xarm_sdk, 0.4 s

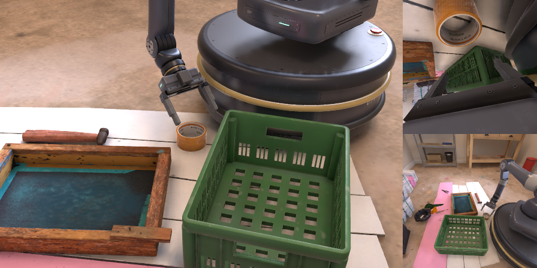R 384 -20 128, 12 78 -62, -99 15 0, 110. Camera 1054 729 769, -55 -60 -58, -74 68 0
arm.set_servo_cartesian([383.9, -20.3, 127.7, 179.6, 51.6, -99.2])
arm.set_gripper_position(850)

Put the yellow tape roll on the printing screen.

arm.set_servo_cartesian([377.1, -32.1, 112.2, 179.4, 50.1, -100.4])
